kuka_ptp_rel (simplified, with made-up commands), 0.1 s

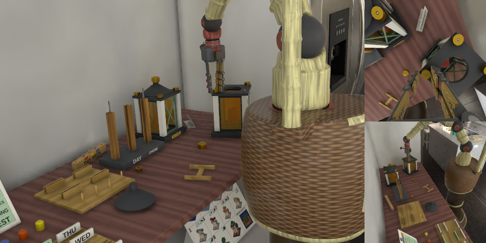R joints 34 34 28 71 0 46 168, 589 -383 222, 0 0 -100, -38 -93 0, 34. Torso joints 425. Base. Camera -476 1175 697, 60 -74 -31, -79 -61 -7

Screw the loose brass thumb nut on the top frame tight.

PTP_REL {A1 -0.09, A2 0.35, A3 -0.24, A4 -0.33, A5 -0.26, A6 0.64, A7 -10.79}
